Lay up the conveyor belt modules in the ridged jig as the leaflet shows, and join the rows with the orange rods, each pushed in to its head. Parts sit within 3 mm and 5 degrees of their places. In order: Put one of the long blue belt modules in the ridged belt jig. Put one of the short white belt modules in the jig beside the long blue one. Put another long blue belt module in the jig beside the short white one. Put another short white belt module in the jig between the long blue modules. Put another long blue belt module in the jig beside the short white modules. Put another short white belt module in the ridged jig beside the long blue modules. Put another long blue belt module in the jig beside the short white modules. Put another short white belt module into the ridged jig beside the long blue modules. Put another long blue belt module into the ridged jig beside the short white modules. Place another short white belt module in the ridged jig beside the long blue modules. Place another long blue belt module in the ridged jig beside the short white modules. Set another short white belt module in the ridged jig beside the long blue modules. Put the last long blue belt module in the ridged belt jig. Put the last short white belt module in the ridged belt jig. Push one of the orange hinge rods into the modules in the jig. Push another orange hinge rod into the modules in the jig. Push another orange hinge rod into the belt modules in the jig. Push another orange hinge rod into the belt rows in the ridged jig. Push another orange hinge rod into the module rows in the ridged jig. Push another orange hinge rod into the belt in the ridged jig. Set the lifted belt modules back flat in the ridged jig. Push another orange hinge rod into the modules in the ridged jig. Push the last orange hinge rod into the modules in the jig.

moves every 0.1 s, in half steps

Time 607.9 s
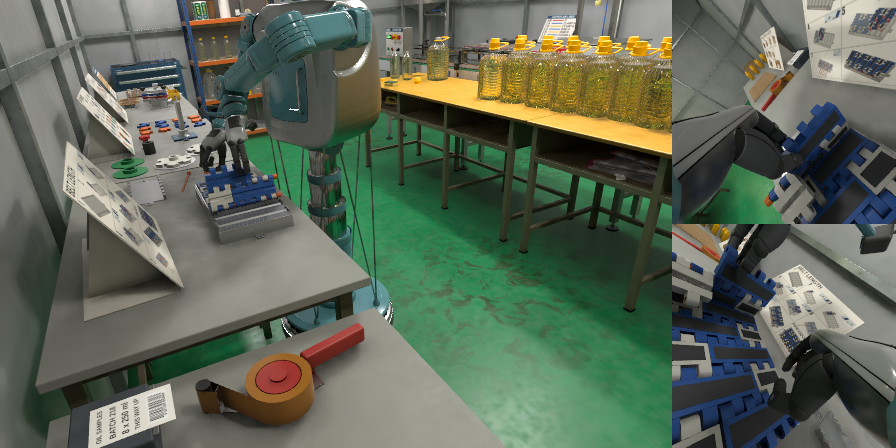C526 R398607575489597477458474413007t518531606i518563608m506543574e396583677 L428593538504600496473505596009t523465624i521440626m503442624e472515527

L505506491
L505506491
L505506491
L504502489
L505500487
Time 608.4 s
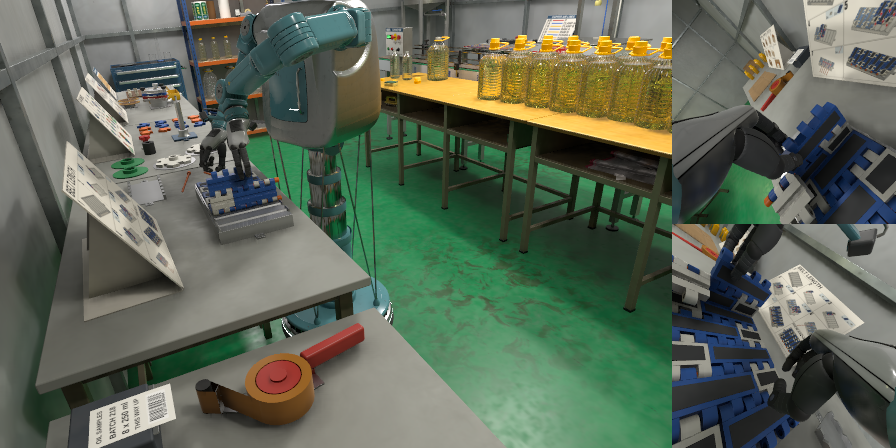C526 R398607575489597477458474413007t518531606i518563608m506543574e396583677 L429595536504600496473505596009t523465624i521440626m503442624e473516526

L505500487
L506500489
L506502489
L507504486
L505504487
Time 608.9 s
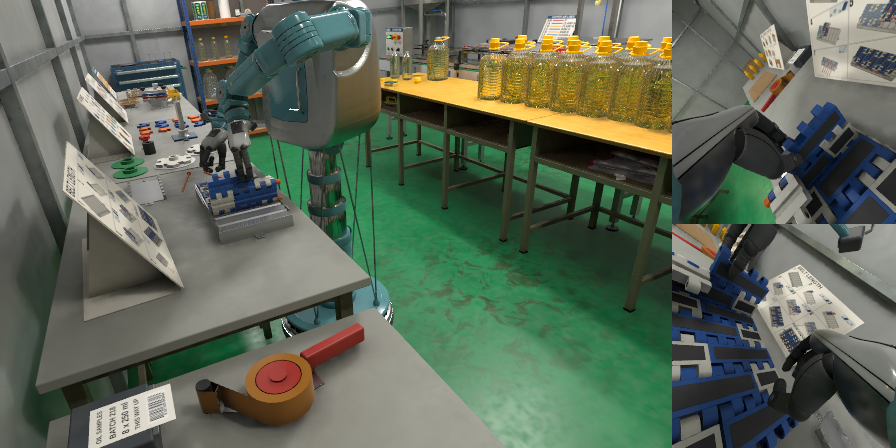C526 R398607575489597477458474413007t518531606i518563608m506543574e396583677 L431596532504600496473505596009t523465624i521440626m503442624e476516524

L504504489
L505504491
L506504493
L504502494
L503502497
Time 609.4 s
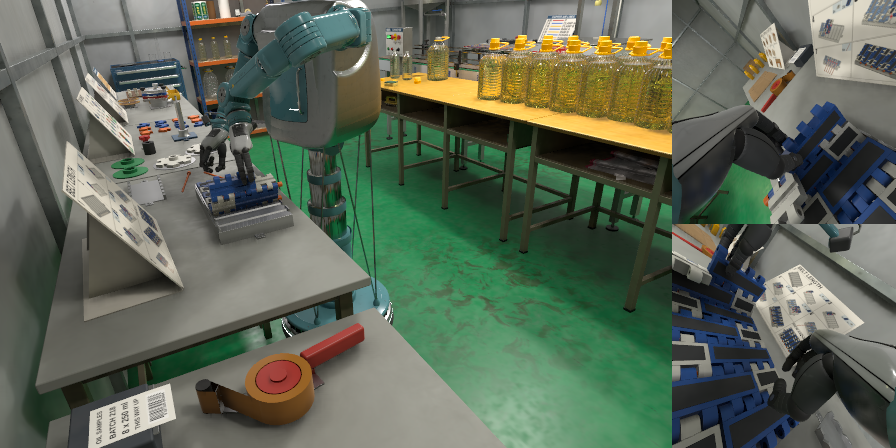C526 R398607575489597477458474413007t518531606i518563608m506543574e396583677 L432597530504600496473505596009t523465624i521440626m503442624e478516523

hold
L500500500
hold
hold
L499502498
L500502496
